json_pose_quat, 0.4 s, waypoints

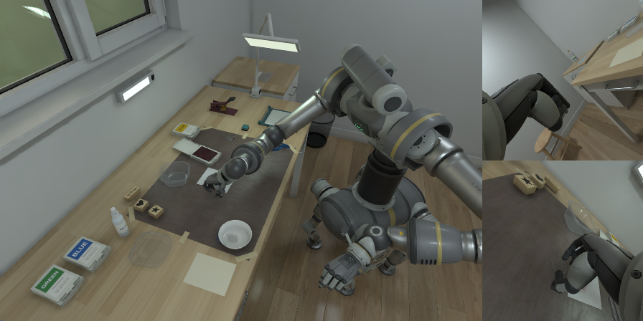R 791 -133 24, 1 -1 -100, 57 -82 1, 14, tips 14 20 91, 14 55 92, 5 37 56, -8 35 50, -18 34 46. L 643 366 96, 51 11 -85, -84 -14 -53, 0, tips 18 -37 67, 15 -40 104, 5 -36 62, -8 -33 56, -19 -32 50. Camera 987 614 874, -29 -69 -66, -92 39 0
{"right": {"position": [0.791, -0.133, 0.024], "rotation": [0.005, 0.955, 0.297, 0.002], "gripper": 0.014, "thumb": [0.014, 0.020, 0.091], "index": [0.014, 0.055, 0.092], "middle": [0.005, 0.037, 0.056], "ring": [-0.008, 0.035, 0.050], "little": [-0.018, 0.034, 0.046]}, "left": {"position": [0.643, 0.366, 0.096], "rotation": [0.217, -0.738, 0.617, -0.167], "gripper": 0.000, "thumb": [0.018, -0.037, 0.067], "index": [0.015, -0.040, 0.104], "middle": [0.005, -0.036, 0.062], "ring": [-0.008, -0.033, 0.056], "little": [-0.019, -0.032, 0.050]}}

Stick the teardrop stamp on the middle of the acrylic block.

{"right": {"position": [0.749, -0.165, 0.056], "rotation": [0.005, 0.950, 0.313, 0.004], "gripper": 0.000, "thumb": [0.014, 0.023, 0.090], "index": [0.015, 0.051, 0.090], "middle": [0.005, 0.038, 0.055]}, "left": {"thumb": [0.017, -0.038, 0.067], "index": [0.014, -0.040, 0.105]}}
